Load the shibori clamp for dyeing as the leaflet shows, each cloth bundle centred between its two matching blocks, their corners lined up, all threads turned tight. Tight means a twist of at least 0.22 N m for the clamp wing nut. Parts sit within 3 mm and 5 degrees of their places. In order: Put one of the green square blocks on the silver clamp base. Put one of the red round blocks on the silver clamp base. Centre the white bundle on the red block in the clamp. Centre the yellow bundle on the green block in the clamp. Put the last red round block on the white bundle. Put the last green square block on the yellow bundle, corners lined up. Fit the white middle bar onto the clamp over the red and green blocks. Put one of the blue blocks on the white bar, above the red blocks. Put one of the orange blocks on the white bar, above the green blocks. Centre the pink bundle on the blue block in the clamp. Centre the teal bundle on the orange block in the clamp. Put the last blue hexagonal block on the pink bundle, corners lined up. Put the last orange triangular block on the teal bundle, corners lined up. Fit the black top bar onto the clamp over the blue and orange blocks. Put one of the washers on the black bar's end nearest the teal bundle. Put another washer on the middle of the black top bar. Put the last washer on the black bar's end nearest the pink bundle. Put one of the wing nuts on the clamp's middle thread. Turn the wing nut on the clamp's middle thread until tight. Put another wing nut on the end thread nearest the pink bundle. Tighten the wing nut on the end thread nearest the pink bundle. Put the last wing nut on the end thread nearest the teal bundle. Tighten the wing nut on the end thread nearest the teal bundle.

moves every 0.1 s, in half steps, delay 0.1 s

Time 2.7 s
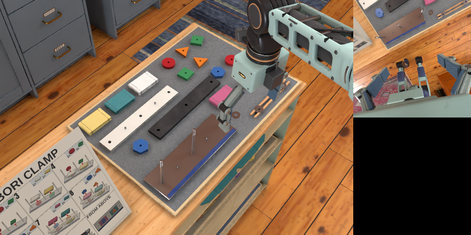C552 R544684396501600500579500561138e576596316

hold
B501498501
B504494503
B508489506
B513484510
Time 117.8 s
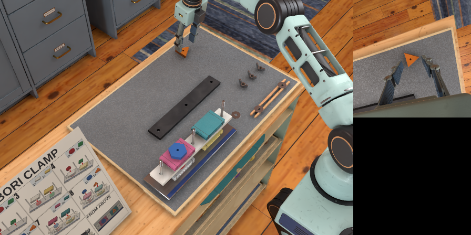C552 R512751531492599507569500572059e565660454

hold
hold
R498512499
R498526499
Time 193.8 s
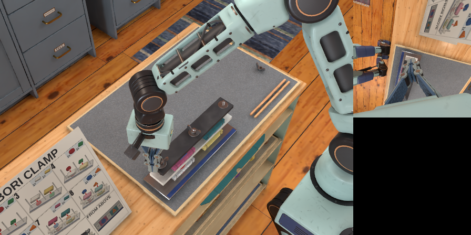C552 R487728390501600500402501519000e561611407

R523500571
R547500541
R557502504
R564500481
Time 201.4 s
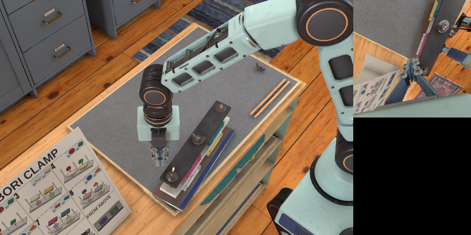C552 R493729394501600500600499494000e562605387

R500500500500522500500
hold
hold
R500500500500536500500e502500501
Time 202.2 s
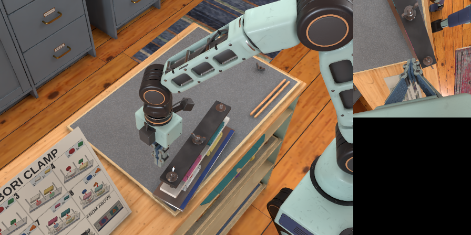C552 R493729394500600500572500430000e562605384

R500500500500586500500
R500500500500588500500
R500500500500582500500
R500500500500550500500
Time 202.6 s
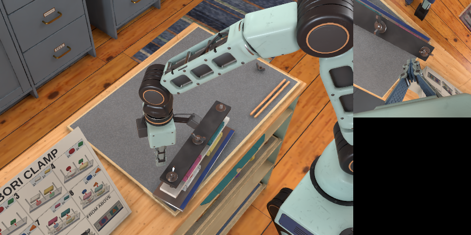C552 R493729394500600500514500401000e561605380

hold
R500500500500502500500
hold
R500500500500500500540
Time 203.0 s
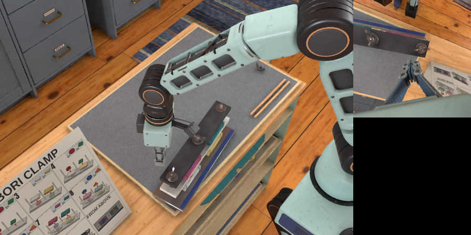C552 R493729394500600500492500400000e561605379

R500500500500500500540
R500500500500500500540
R500500500500500500535
hold
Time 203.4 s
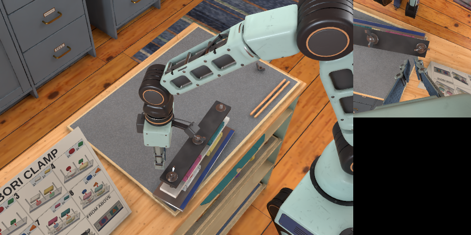C552 R493729394500600500492500400022e561605379

hold
R500500500500492500500
R500500500500456500500
R500500500500418500500
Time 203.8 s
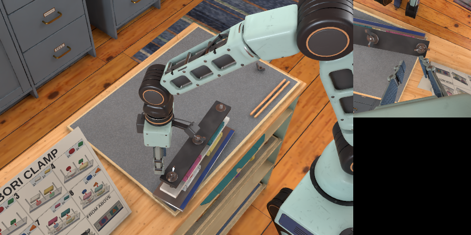C552 R493729394500600500494500400044e561605379

R500500500502398501500
R500500500500396500500
R500500500500396500500
R499500502500396500500
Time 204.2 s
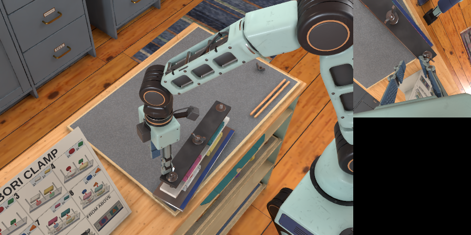C552 R493729394500600500559500419044e562605382

R500500500500396500500
R500500500500396500500
R500500500500394500500
R500500500500396500500
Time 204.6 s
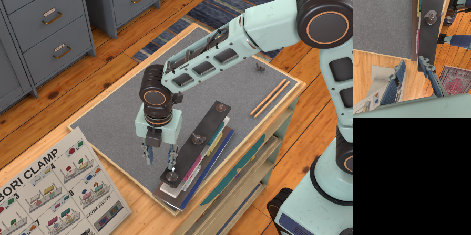C552 R493729394500600500599500484044e562605386

R500500500500394500500
R500500500500396500500
R500500500500396500500
R500500500500396500500
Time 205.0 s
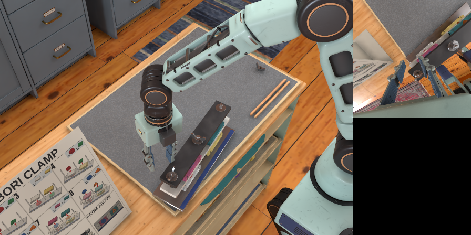C552 R493729394500600500581500559044e563605390

R500500500500394500500
R500500500500402500500
R500500500500440500500
hold
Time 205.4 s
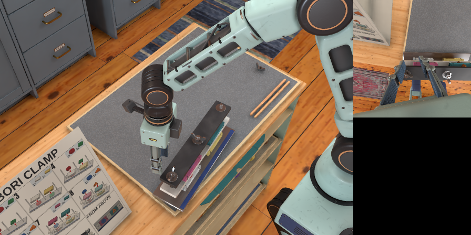C552 R493729394500600500517500598044e563606395

hold
hold
R500500500500500500460
R500500500500500500460
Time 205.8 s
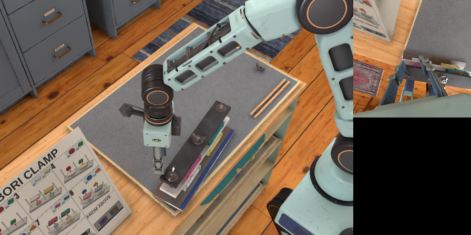C552 R493729394500600500508500600044e564606395

R500500500500500500460
R500500500500500500466
hold
hold
